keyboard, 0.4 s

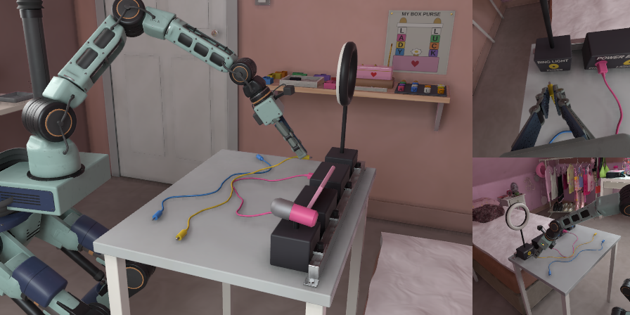R 183 429 1290, 59 80 -9, -15 0 -99, 12. Base. Camera 488, 0 33 94, 100 0 0

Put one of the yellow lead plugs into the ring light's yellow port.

> d15 f5 s4 e12 x12
